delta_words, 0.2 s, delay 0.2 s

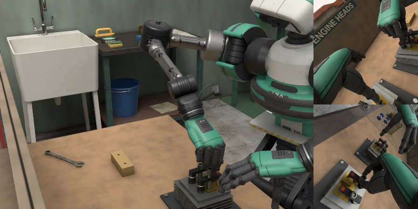R 129 518 823, 0 100 -1, 53 0 -85, 2, tips 15 35 124, 16 59 125, 6 45 63, -10 43 56, -22 42 51. L 188 476 653, -35 94 5, 91 35 -22, 96, tips 15 12 123, 21 -106 124, 4 -106 125, -13 -107 122, -28 -104 102. Base. Camera 1441, -1 38 92, 100 2 0

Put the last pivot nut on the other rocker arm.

R down 7 away 1 close 2t501511496i502489496m500500500r500500500l500500500 L right 0 B500500500
